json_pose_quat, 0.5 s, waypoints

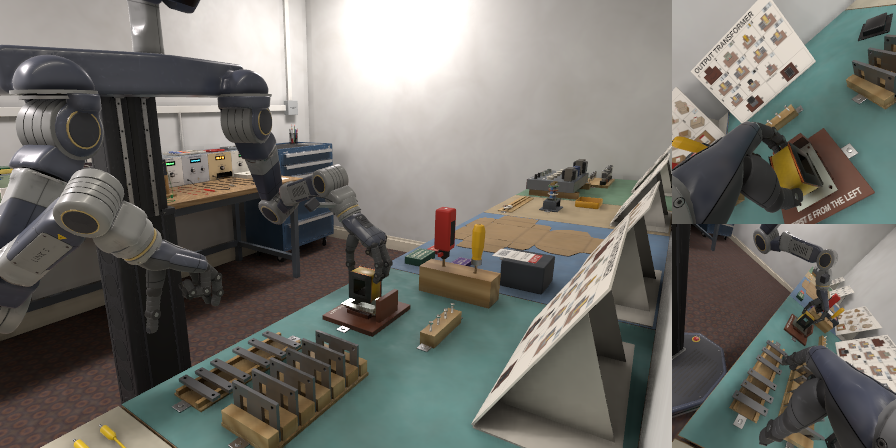R 332 -171 164, 0 5 -100, 0 100 5, 96, tips 15 -9 124, 24 101 126, 6 102 125, -10 40 66, -21 39 59. L 396 266 104, 0 0 -100, -100 1 0, 57, tips 15 -9 125, 24 -81 126, 7 -81 125, -10 -42 56, -22 -42 51. Base. Camera 934 -541 479, -59 77 -25, 79 61 -2
{"right": {"position": [0.332, -0.171, 0.164], "rotation": [0.002, 0.001, 1.000, 0.023], "gripper": 0.096, "thumb": [0.015, -0.009, 0.124], "index": [0.024, 0.101, 0.126], "middle": [0.006, 0.102, 0.125], "ring": [-0.010, 0.040, 0.066], "little": [-0.021, 0.039, 0.059]}, "left": {"position": [0.396, 0.266, 0.104], "rotation": [0.001, 0.705, -0.709, 0.001], "gripper": 0.057, "thumb": [0.015, -0.009, 0.125], "index": [0.024, -0.081, 0.126], "middle": [0.007, -0.081, 0.125], "ring": [-0.010, -0.042, 0.056], "little": [-0.022, -0.042, 0.051]}, "base": [0.000, 0.000, 0.000]}

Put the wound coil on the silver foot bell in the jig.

{"right": {"gripper": 0.095, "index": [0.024, 0.102, 0.126], "middle": [0.006, 0.103, 0.125]}, "left": {"position": [0.401, 0.266, 0.095], "rotation": [0.037, 0.705, -0.708, 0.000], "gripper": 0.042, "thumb": [0.017, -0.039, 0.120], "index": [0.023, -0.064, 0.123], "middle": [0.006, -0.067, 0.122], "ring": [-0.010, -0.041, 0.057]}}
